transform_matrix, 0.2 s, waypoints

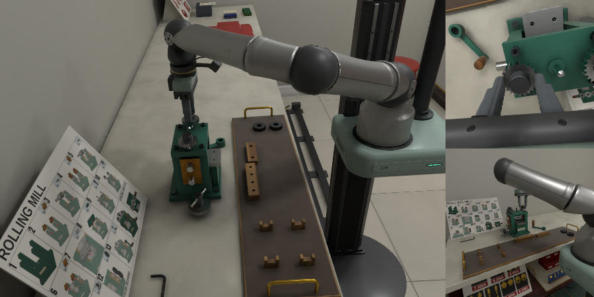R 39 -555 212, 0 0 -100, 99 -10 0, 39. Base. Camera 973 -439 718, -83 -3 -56, 1 100 -7
matrix: 0.100 0.995 0.002 0.039 0.995 -0.100 -0.003 -0.555 -0.003 0.002 -1.000 0.212; gripper: 0.039
base: 0.000 0.000 0.000

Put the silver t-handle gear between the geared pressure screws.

matrix: 0.092 0.996 0.008 0.039 0.996 -0.092 0.003 -0.555 0.003 0.007 -1.000 0.217
